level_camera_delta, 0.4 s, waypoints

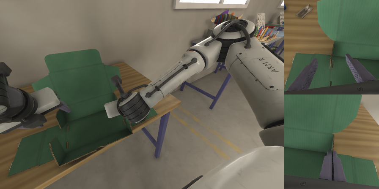R -113 352 370, -36 61 70, 89 0 46, 2. L -321 307 255, -29 80 52, 77 -12 63, 82. Base. Camera 409, 0 63 78, 100 0 0

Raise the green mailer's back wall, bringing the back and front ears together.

R502512498495500497498 L504483488489455467528 B500500500
